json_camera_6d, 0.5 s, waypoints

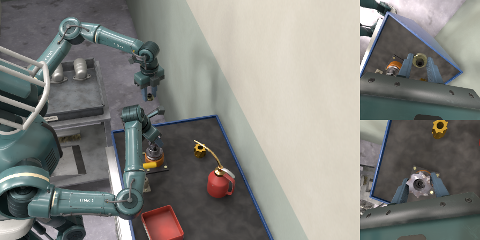R -93 73 1716, 31 43 85, 68 52 -51, 49. L -119 -95 1807, -4 72 69, 78 -41 47, 32. Base. Camera 1366, 3 -72 -69
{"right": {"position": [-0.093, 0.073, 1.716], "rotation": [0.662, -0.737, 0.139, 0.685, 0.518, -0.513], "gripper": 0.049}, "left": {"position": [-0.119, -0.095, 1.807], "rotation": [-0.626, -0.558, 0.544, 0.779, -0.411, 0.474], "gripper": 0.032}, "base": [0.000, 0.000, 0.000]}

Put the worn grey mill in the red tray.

{"right": {"position": [-0.086, 0.064, 1.644], "rotation": [0.661, -0.740, 0.126, 0.684, 0.525, -0.506], "gripper": 0.030}, "left": {"position": [-0.120, -0.095, 1.806], "rotation": [-0.625, -0.559, 0.546, 0.780, -0.410, 0.473], "gripper": 0.024}, "base": [0.000, 0.000, 0.000]}
